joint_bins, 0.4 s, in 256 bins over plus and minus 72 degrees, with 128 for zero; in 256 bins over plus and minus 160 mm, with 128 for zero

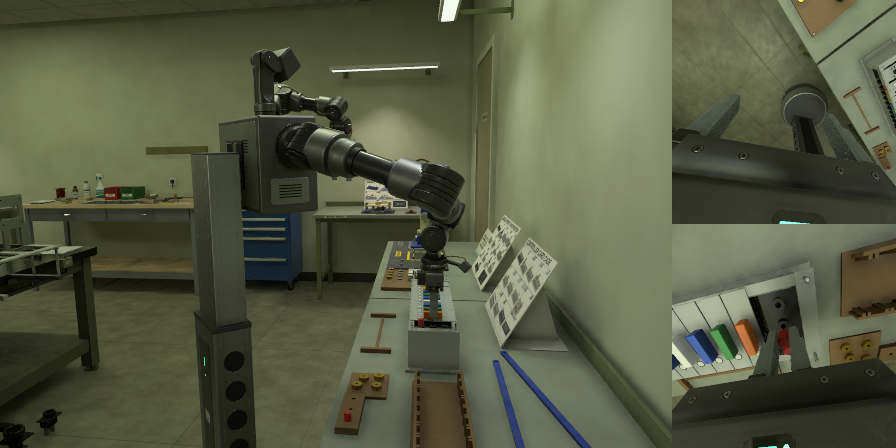R joints 53 68 -80 116 -73 -23 -8, 351 -425 151, 0 0 -100, -62 -78 0, 15. L joints 132 39 -131 101 -73 29 144, 520 361 478, 0 0 -100, 0 -100 0, 110. Torso joints 921. Base. Camera -549 -1492 605, 48 86 -15, 87 -49 -2

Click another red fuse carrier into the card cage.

125 127 127 125 132 126 124 0 128 128 128 128 128 128 128 255 128 128 128 128
